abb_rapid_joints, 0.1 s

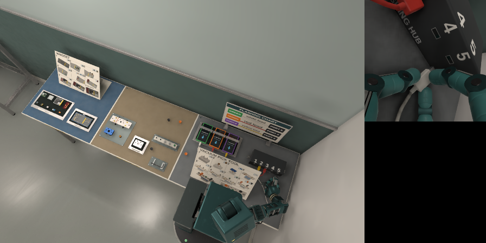R joints -37 28 34 50 -78 -29, 349 431 20, 2 87 -49, 87 22 44, 15, tips 0 -16 152, 12 7 150, -16 9 152. Torso joints 825. Base. Camera -63 -119 1848, -19 36 -91, 92 39 -3
MoveAbsJ [-37.0,28.3,34.0,49.6,-78.4,-28.5], vmax, fine, tool0;
g_MoveTo 15.4;
Set_thumb [0.0,-15.9,151.8];
Set_index [12.3,7.1,149.9];
Set_middle [-15.5,9.0,151.5];
Set_torso [825.0];
Set_base [0.0,0.0,0.0];

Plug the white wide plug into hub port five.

MoveAbsJ [-37.0,28.7,33.1,49.7,-78.1,-28.9], vmax, fine, tool0;
g_MoveTo 0.1;
Set_thumb [-1.0,-4.9,146.8];
Set_index [5.3,3.1,145.9];
Set_middle [-4.5,-1.0,144.5];
Set_base [-0.1,0.0,0.0];
